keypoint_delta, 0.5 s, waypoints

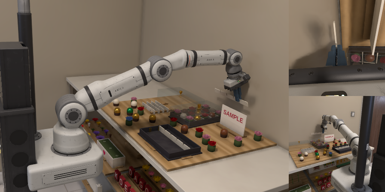R 494 474 1491, 31 94 16, -83 35 -44, 2. Base. Camera 1404, 2 31 95, 100 -6 0

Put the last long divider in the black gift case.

R383474386468513483475505486
